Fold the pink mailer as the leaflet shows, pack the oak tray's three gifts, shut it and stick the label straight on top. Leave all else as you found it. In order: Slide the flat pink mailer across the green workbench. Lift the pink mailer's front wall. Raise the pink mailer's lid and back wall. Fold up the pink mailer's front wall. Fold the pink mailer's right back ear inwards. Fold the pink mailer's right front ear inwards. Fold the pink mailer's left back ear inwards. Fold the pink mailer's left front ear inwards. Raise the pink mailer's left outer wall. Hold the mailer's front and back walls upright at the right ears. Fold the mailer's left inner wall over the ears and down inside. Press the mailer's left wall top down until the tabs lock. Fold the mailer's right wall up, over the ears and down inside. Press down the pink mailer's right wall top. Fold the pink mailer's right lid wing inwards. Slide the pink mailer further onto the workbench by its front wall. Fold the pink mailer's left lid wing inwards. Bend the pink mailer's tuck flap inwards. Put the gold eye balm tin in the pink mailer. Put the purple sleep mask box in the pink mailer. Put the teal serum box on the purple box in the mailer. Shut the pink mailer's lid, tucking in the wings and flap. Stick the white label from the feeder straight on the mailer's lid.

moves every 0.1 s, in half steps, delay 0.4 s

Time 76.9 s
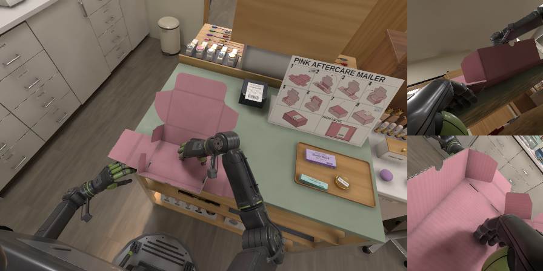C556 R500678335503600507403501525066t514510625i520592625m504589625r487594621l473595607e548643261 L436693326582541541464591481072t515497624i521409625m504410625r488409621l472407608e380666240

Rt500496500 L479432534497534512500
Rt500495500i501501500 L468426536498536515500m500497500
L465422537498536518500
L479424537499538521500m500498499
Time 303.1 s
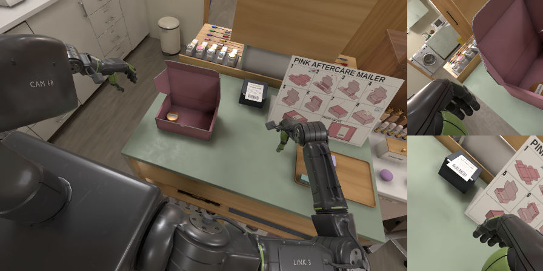C556 R588657350499600500525500597077t515501624i521593626m503593626r488593622l472594607e578616250 L434636395511599513435517426042t515481624i521424625m504425625r487425622l473422610e351627341

R616510476
R608510478499502497500
R571506485
hold
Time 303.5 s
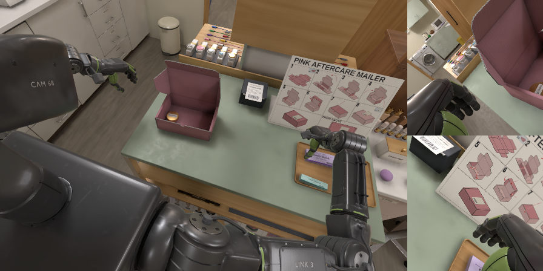C556 R615660345499600500526500597077t515501624i521593626m503593626r488593622l472594607e578616254 L434636394511599513435517426042t515481624i521424625m504425625r487425622l473422610e351627341

R501496498
R497496498
R497500498
R494524506
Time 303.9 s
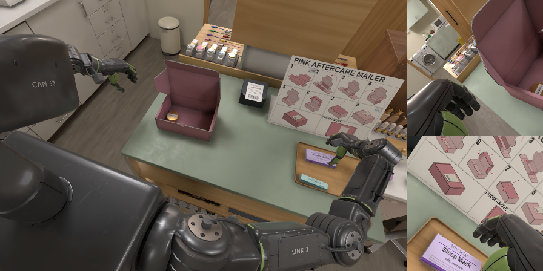C556 R634662341499600500527500596077t515501624i521593626m503593626r488593622l472594607e578615263 L434636395511599513435517426042t515481624i521424625m504425625r487425622l473422610e351627341

R491554514
R491570514
R494566506
R497540501
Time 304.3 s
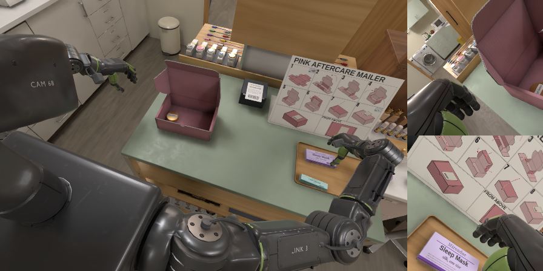C556 R634662341500600500527500596077t515501624i521593626m503593626r488593622l472594607e577616264 L434636394511599513435517426042t515481624i521424625m504425625r487425622l473422610e351627341

R498512499
hold
R497496498
Rt500504500i500497500m501497500r500496500l500497501
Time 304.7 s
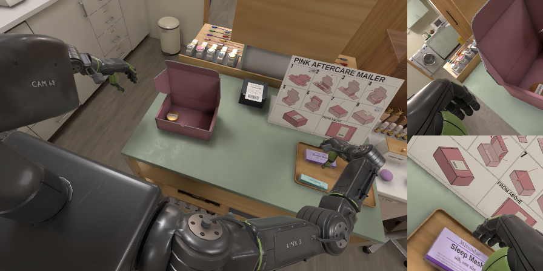C556 R632677343500600500526500596077t515501624i521593626m503593626r488593622l472594607e575621268 L434636395511599513435517426042t515481624i521424625m504425625r487425622l473422610e351627341

Rt500513500i500489500m501488500r500488500l500489502
Rt500513500i500489500r500488500
Rt500512500i500489500m500488500r500488500l500487500
Rt500510500i500488500m500488500r500488500l500489500
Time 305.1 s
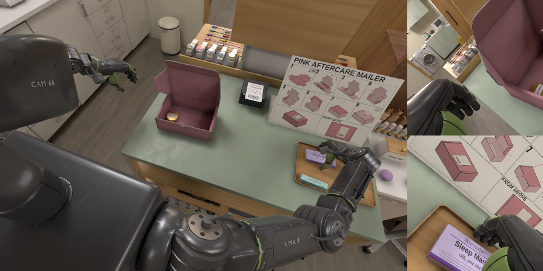C556 R632677343500600500526500596077t515501624i521593626m504593626r488593622l472594607e575621268 L434636394511599513435517426042t515481624i521424625m504425625r487425622l473422610e351627341

Rt500501500i499500500m500500499r499500500l500497500
Rt500508499i500500499m500501498r500499500
Rt500515498i500498499m500501499r500499499
Rt500515498i500495499m500498499r501498500
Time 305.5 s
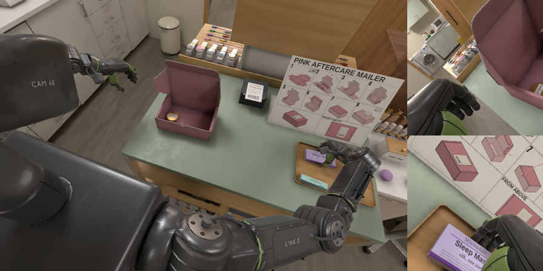C556 R632677344500600500527500596052t515512624i521580626m504580626r488579622l473579609e575621268 L434636395511599513435517426042t515481624i521424625m504425625r487425622l473422610e351627341

Rt499515498i500491499m500494499l500498500
hold
Rr500498499
Rm500495500
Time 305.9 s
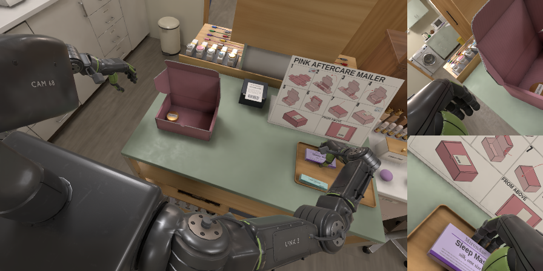C556 R633677343500600500527500596052t516514624i521581625m504581625r487580622l473578609e575621268 L434636395511599513435517426042t515481624i521424625m504425625r487425622l473422610e351627341

hold
hold
hold
hold
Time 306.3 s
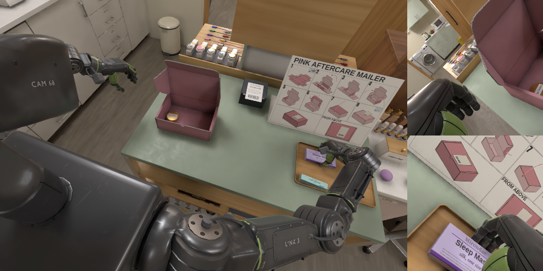C556 R632677343500600500527500596051t515514624i521580625m504580625r488580622l473576609e575621268 L434636395511599513435517426042t515481624i521424625m504425625r487425622l473422610e351627341

R494496501
R493494500
hold
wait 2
R486462500
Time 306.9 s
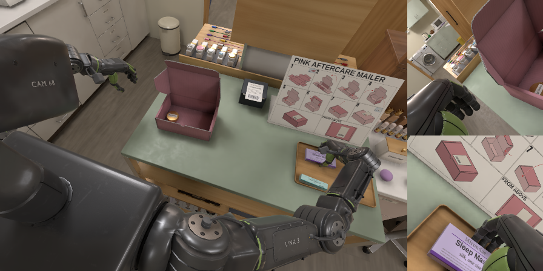C556 R632677344500600500526500596051t515514624i521580625m504580625r488580621l473576609e575621267 L434636395511599513435517426042t515481624i521424625m504425625r487425622l473422610e351627341

R469426500
R446410496
R421416498e517470440
R404426503
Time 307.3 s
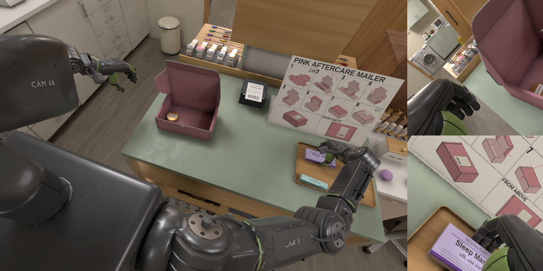C556 R632677344500600500527500596051t515514624i521580625m504580625r488580621l473576609e575621266 L434636395511599513435517426042t515481624i521424625m504425625r487425622l473422610e351627341

R392436506501498503500
R387450511
R382464515
R377482522
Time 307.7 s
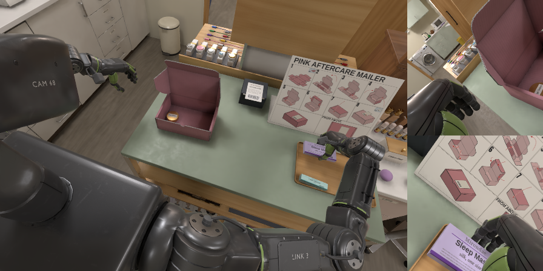C556 R619659344501600500527500596051t515514624i521580625m504580625r488580621l473576609e579615253 L434636394511599513435517426042t515481624i521424625m504425625r487425622l473422610e351627341

R375494525
R374498527499498502500
R375498525
R375496525
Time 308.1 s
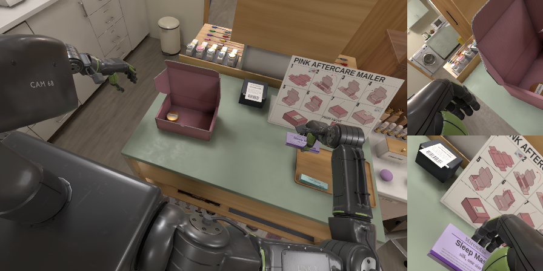C556 R595650347501600500526500597051t515514624i521580625m504580625r488580621l473576609e579613249 L434636395511599513435517426042t515481624i521424625m504425625r487425622l473422610e351627341

R375498525
R375498525502498501500
R375498525
R376498528499498502500t498515498
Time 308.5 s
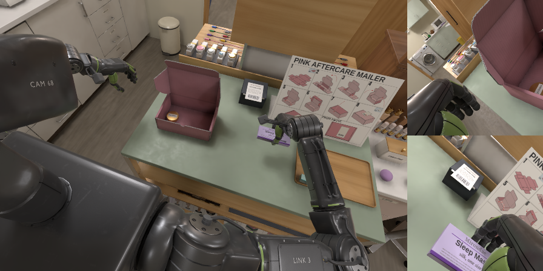C556 R569650353500600500526500597051t515514624i521580625m504580625r488580621l473576609e577620257 L434636395511599513435517426042t515481624i521424625m504425625r487425622l473422610e351627341

R376498528e454528592
R379498530e447522592
R383500535e438520591
R392504548
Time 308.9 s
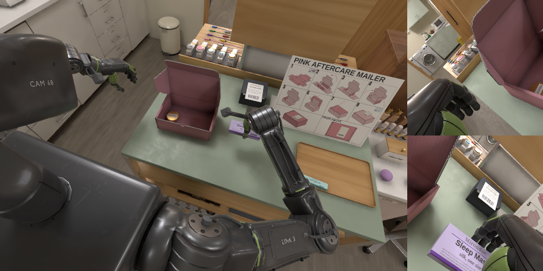C556 R542650359500600500525500597051t515514624i521580625m504580625r488580621l473576609e569628274 L434636395511599513435517426042t515481624i521424625m504425625r487425622l473422610e351627341

R405508561
R427522567t501515498
R447538566
R467554552
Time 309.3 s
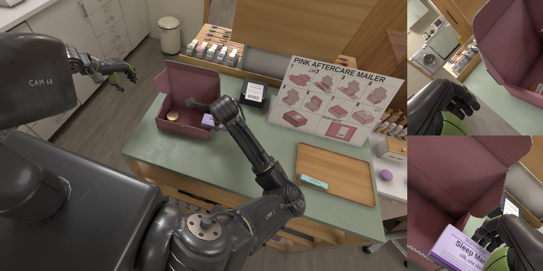C556 R516650366500600500524500597051t514514624i521580625m504580625r488580621l473576609e557633293 L433636395511599513435517426042t515481624i521424625m504425625r487425622l473422610e351627341

R482566536
R494570520
R499566509
R502562501e497518486
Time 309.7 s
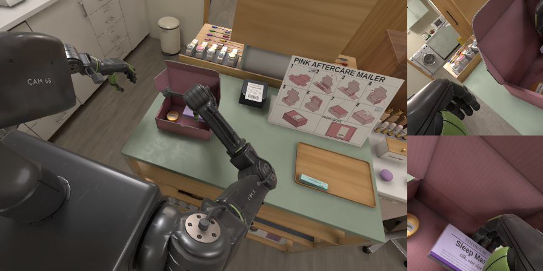C556 R501656381500600499524501597051t514514624i521580625m504580625r488580621l473576609e544635304 L433636395511599513435517426042t515481624i521424625m504425625r487425622l473422610e351627341

R503554499
R504532498
R502510497
hold
